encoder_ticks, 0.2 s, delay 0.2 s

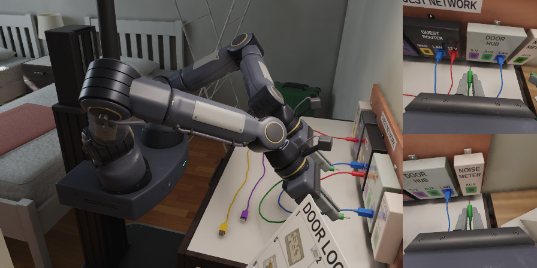R joints 35 35 45 95 96 -32 50, 640 -272 145, 70 0 -71, 0 -100 0, 11. L joints -14 62 45 77 77 -68 85, 624 -96 155, 74 1 -68, 1 -100 -1, 11. Torso joints 404. Base. Camera 547 -897 610, -27 85 -44, 95 30 0
2451,2450,2560,3127,3145,1679,2622,11,1892,2755,2564,2920,2926,1275,3010,11,404,0,0,2048

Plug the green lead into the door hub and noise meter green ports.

2438,2505,2534,3081,3114,1693,2617,0,1815,2872,2536,2748,2904,1297,2978,0,404,0,0,2048
